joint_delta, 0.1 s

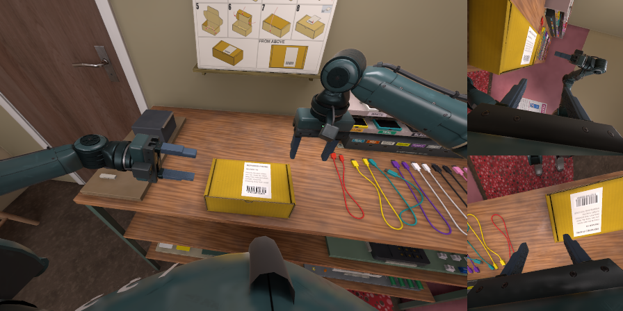R joints 81 33 -73 97 84 -102 59, 474 -133 182, 0 0 -100, -5 100 0, 70. L joints 39 75 -58 116 156 -43 -1, 386 154 191, 12 -97 -21, 6 -20 98, 70. Torso joints 470. Base. Head 8 45. Camera 110 11 518, 70 10 -71, 14 -99 0

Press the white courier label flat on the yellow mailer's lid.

R501500499498500499497500 L501500500501499500501500 B500500500 E501500
